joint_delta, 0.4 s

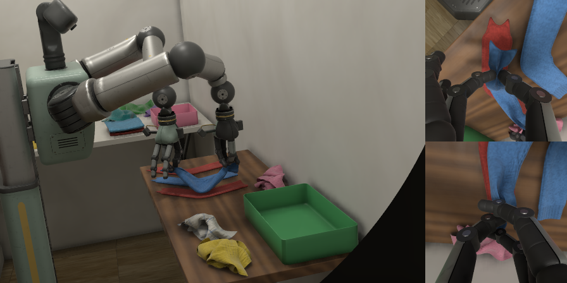R joints 113 27 -115 99 -72 17 64, 541 -143 96, 0 0 -100, -11 99 0, 0, tips 0 8 141, 23 -14 138, 0 19 152, -23 -15 138. L joints 111 0 -102 112 -71 15 65, 368 -73 94, 0 -1 -100, 74 68 0, 1, tips 0 12 144, 23 -77 145, 0 -7 144, -23 -78 145. Torso joints 649. Base. Camera -3 -1859 686, 27 92 -27, 95 -30 -9

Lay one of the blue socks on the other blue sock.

R485430521476504503551500t500518485i500500500m500464484r500500500 L500587491594499479504499t500493497i500500500m500511495r500500500 T499 B500500500
